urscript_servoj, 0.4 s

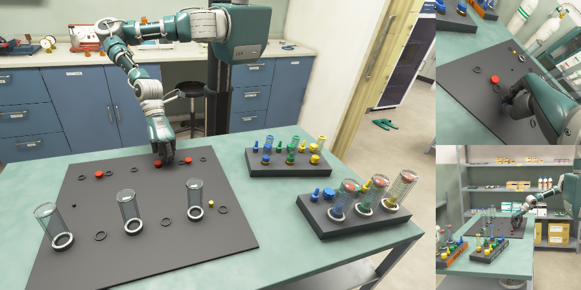R joints 102 115 -128 123 55 -32 21, 344 -413 30, 5 0 -100, 100 3 5, 4, tips 14 34 124, 23 51 126, 7 56 125, -10 40 62, -21 40 55. Torso joints 734. Base. Camera 952 -562 501, -72 39 -57, 45 89 4
servoj([1.7853, 2.0103, -2.2423, 2.1549, 0.9639, -0.5657, 0.3722])
rq_move(243)
set_thumb([0.014, 0.034, 0.124])
set_index([0.023, 0.051, 0.126])
set_middle([0.007, 0.056, 0.125])
set_ring([-0.010, 0.040, 0.062])
set_little([-0.021, 0.040, 0.055])
set_torso([0.734])
set_base([0.000, 0.000, 0.0000])

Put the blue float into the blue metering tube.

servoj([1.8221, 1.9942, -2.1718, 2.1971, 1.0126, -0.6735, 0.3819])
rq_move(255)
set_thumb([0.016, 0.039, 0.123])
set_index([0.024, 0.052, 0.125])
set_middle([0.007, 0.054, 0.124])
set_ring([-0.010, 0.041, 0.061])
set_little([-0.021, 0.040, 0.056])
set_torso([0.735])
set_base([0.000, 0.000, 0.0002])
